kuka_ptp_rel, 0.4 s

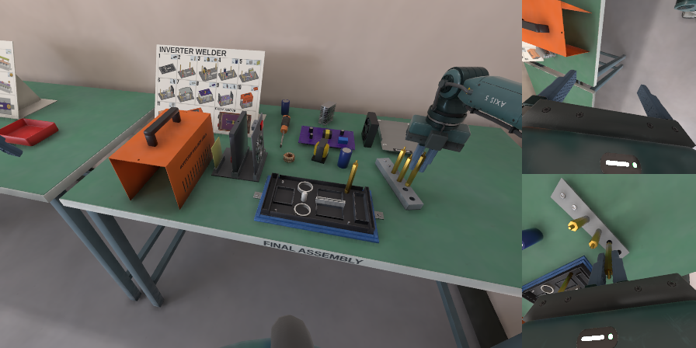R joints 94 27 -108 34 -75 83 27, 635 -340 906, 1 0 -100, -36 -93 0, 12. L joints 128 105 -91 133 -84 100 -71, 308 407 1067, 42 -2 -91, -89 17 -42, 110. Torso joints 356. Base. Head 6 41. Camera 113 9 1292, 75 8 -65, 10 -99 0

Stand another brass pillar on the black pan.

R: PTP_REL {A1 0.59, A2 0.03, A3 0.06, A4 0.12, A5 -0.01, A6 0.58, A7 0.09}
R: GRIP(0.4)
L: PTP_REL {A1 0.00, A2 0.05, A3 0.00, A4 0.02, A5 -0.01, A6 -0.01, A7 -0.03}
